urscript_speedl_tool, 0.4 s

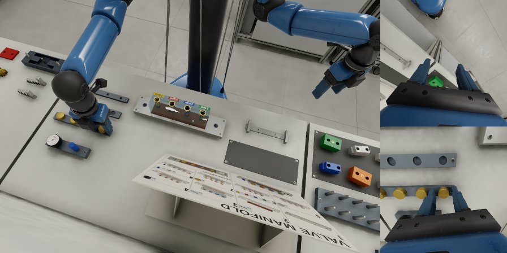R -269 656 312, 0 100 0, 99 0 -14, 40. L 461 568 414, 0 100 0, 95 0 30, 64. Base. Camera 1534, 3 90 44, 100 -3 0

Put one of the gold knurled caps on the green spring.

speedl(in_tool([0.000, 0.000, 0.000, 0.00, 0.00, 0.00]), a=5) # right
rq_move(254) # right
speedl(in_tool([0.000, 0.000, 0.000, 0.00, 0.00, 0.00]), a=5) # left
rq_move(82) # left
set_base([0.000, 0.000, 0.000])
